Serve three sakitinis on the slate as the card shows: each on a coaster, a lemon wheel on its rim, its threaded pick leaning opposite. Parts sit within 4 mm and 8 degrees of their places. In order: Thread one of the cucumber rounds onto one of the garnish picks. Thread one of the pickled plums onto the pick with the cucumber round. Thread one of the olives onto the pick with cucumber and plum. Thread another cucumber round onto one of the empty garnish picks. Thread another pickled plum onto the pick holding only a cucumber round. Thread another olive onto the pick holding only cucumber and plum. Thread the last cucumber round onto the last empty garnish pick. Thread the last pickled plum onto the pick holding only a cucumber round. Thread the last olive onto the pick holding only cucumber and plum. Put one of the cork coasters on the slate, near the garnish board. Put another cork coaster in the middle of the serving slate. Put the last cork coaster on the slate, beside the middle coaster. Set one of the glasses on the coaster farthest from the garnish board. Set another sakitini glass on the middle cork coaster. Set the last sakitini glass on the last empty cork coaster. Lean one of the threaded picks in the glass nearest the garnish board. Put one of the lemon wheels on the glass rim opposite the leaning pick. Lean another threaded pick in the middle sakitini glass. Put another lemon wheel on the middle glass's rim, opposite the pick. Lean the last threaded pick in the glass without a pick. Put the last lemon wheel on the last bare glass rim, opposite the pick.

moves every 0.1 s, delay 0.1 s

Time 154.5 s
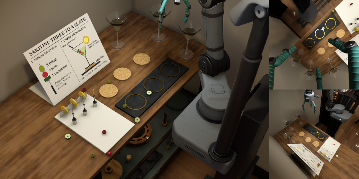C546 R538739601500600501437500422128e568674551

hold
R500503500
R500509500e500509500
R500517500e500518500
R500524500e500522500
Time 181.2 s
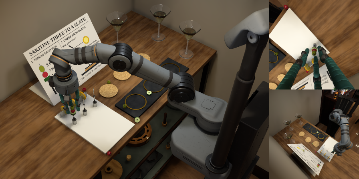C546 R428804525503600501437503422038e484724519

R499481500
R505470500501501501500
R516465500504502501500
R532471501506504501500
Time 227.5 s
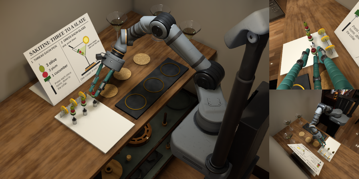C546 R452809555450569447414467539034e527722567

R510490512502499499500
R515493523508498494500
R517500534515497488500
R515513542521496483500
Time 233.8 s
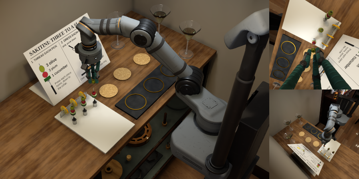C546 R450791555500600501414501448020e506711538

R500500498
R500500499
hold
hold
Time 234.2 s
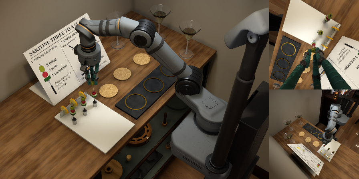C546 R450791555500600500415500448020e506711538

hold
R501508501499500499500
R501515501498500498500
R500518501
R500516501
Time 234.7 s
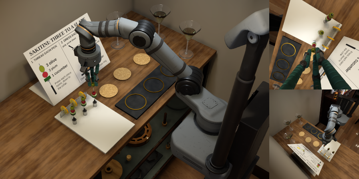C546 R450795555502600498415501448020e504713539

R501516500e500507504
R500516499
R500513500
R499509500
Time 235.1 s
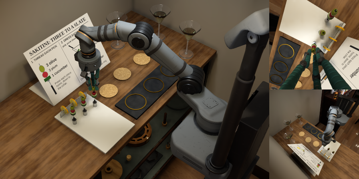C546 R450802555502600499415501448020e504716541

R500504500
hold
R501502500
hold
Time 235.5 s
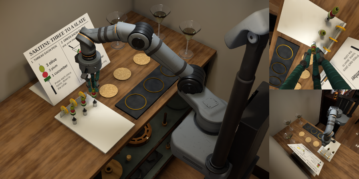C546 R450803555501600499414500448020e504716541

R500500500500500500500
hold
hold
hold
R500501500500500500512
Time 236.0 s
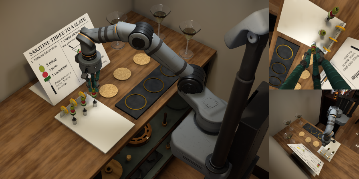C546 R450803555501600498414500448020e504715541

hold
hold
hold
R500499500
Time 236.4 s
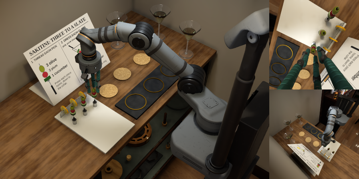C546 R450803555501600498414500448032e504716541

R500493500500500499500
R499485500
R499480500
R500480500
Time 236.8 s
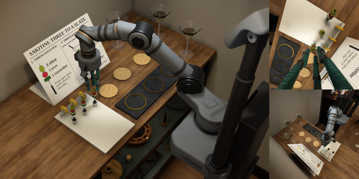C546 R450798555502600498414501448032e504714540

R501487500
R500495500
hold
hold
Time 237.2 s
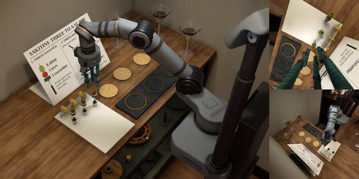C546 R450794555502600498414501448032e504713540

R506510508500500500540
R512521518500500500540
R518531528500500501540
R521537534501500501540
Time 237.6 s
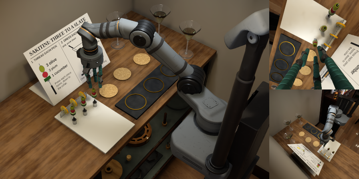C546 R454803562502600499415501448045e507714544

R523540535501500501540
R522539533500500501540
R518531528500500501540
R513522521501500501540
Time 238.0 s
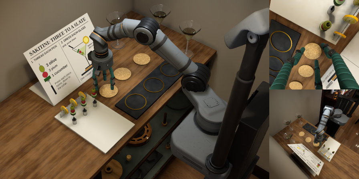C546 R463819576501600499415501448080e510719554

R507512511501500501536
R503505503
R501501501
hold
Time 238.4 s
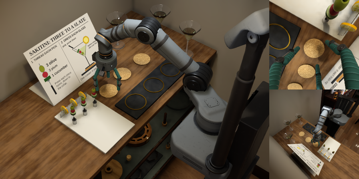C546 R465822579500600500415500448116e511720556

hold
hold
hold
R500511500
R500522501
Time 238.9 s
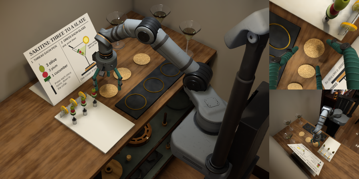C546 R465822579500600500415500448116e511721556

R500525501
R500520500
R500511499
hold
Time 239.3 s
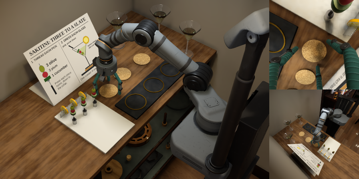C546 R465832579501600500414501448116e509725557

hold
hold
R500500500500500500475
hold
hold
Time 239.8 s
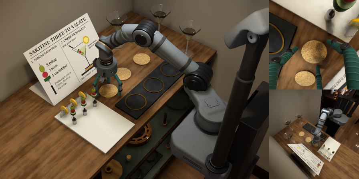C546 R465832579500600500415500448115e509725557

hold
hold
hold
hold
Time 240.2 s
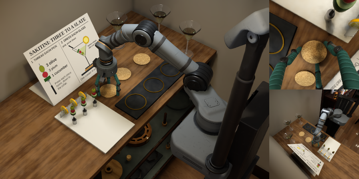C546 R465832579500600500415500448094e509725557

hold
R501494500500500500496
R503483499
R512473493
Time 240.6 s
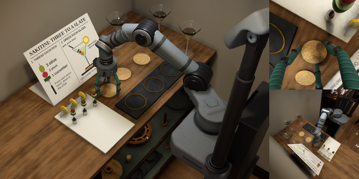C546 R466829579500600500415500448094e510723557

R527470484
R539474477e536470487
R545484473
R548496472
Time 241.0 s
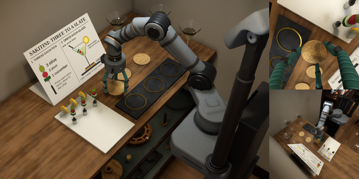C546 R480818570499600501415500448094e525710551

R547507472
R541513476
R531513482
R519510489
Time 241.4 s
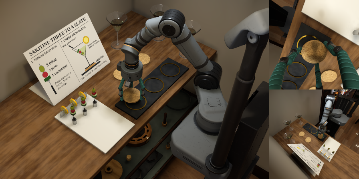C546 R498822560500600501415500448094e535705547

R509506495
hold
R501501499
hold
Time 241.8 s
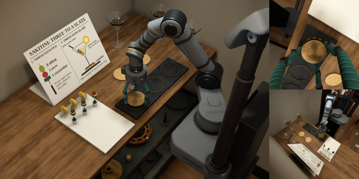C546 R500824559500600500414500448094e535705547

R500500500
hold
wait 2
R499506500499500500500
R499511500498500501500
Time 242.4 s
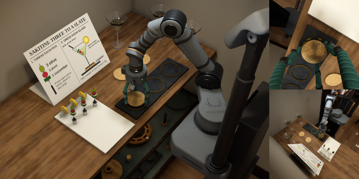C546 R500825559500600500415500448094e534705547

R499512501498500501500
R500509501
hold
R500501499
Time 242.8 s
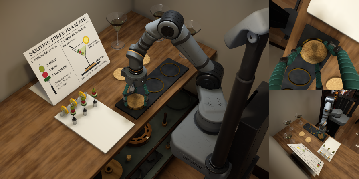C546 R500829559499600498415499448094e533707548

hold
hold
R500501500499500500522
hold
hold
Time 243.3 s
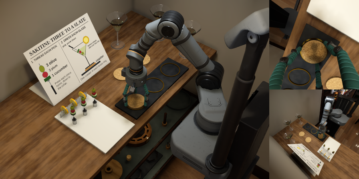C546 R500829559499600498414498448097e533708548

hold
hold
hold
R500494501
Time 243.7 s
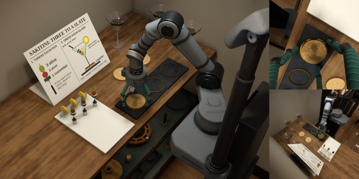C546 R500829559499600498414498448116e533708549

R499483504
R494480515
R489485533
R485493546501500499500
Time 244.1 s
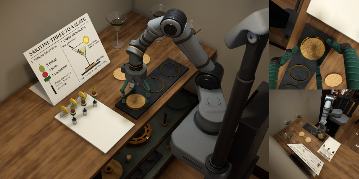C546 R498822563499600498414498448116e535706551

R482499551
R482501552
R482501552
R482501553
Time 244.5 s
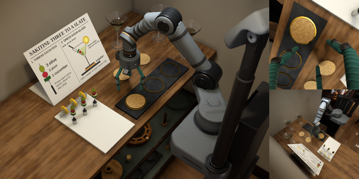C546 R491821586500600498414499448116e529713563

R482502552502500500500
R484502545
R488501534
R492500522502500501500
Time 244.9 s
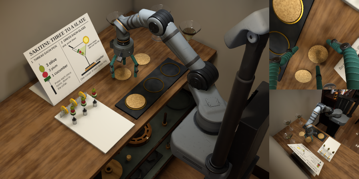C546 R484822606501600498414500448116e523724572

R496500511
R498500504
hold
hold
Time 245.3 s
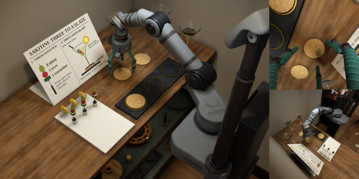C546 R483822610500600499414500448116e522725573

hold
hold
hold
R500511501
R500522501
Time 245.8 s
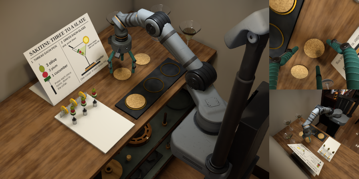C546 R483822611500600500414500448116e522726574

R500525500
R500520500
R500511500
hold
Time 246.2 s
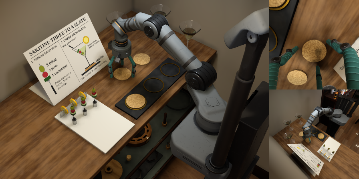C546 R483832611500600500414500448116e520730575

hold
R500500500500500500475
hold
hold
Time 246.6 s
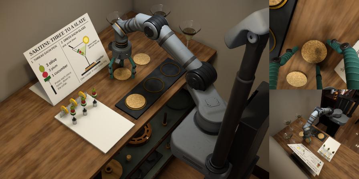C546 R483832611500600500414500448113e520730575

hold
hold
hold
R500498500
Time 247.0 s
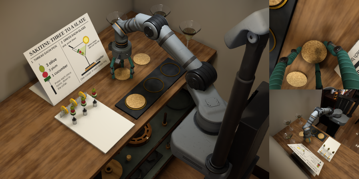C546 R483832611500600500414500448094e520730575

R501490499500500500496
R505481497
R517474491e518477492
R530473484e529469488
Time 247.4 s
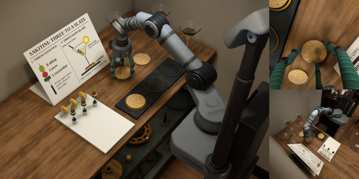C546 R484827610500600500414500448094e524724573

R540478479e535467486
R544485476e535469485
R545494475499500499500e535475485
R545501475
